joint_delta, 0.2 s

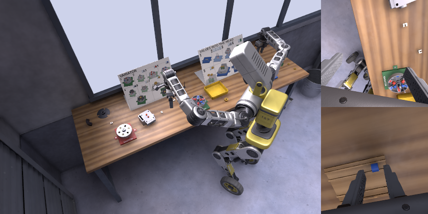R joints 81 95 -85 53 -87 88 -12, 248 -725 58, 0 0 -100, -49 -87 0, 33. L joints 132 46 -114 77 -64 104 -114, 471 308 285, 0 0 -100, 61 -80 0, 110. Torso joints 343. Base. Camera -127 1060 1371, 44 -47 -77, -80 -59 -9

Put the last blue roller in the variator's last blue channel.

R499500498501502497501500 B500500500
